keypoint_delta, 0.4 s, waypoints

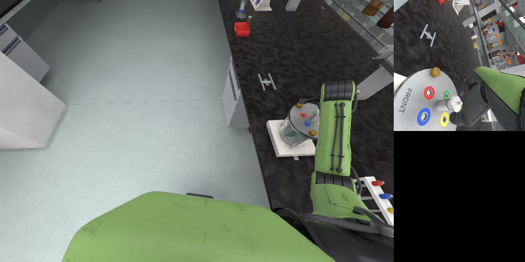R 537 507 383, 43 88 -17, 42 -3 91, 24, tips 15 20 125, 16 74 126, 6 44 73, -10 40 65. Base. Camera 1589, 0 87 49, 100 0 0

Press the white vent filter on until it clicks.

R499493501502500504499501496t500505500i499495500m500500501r500500500
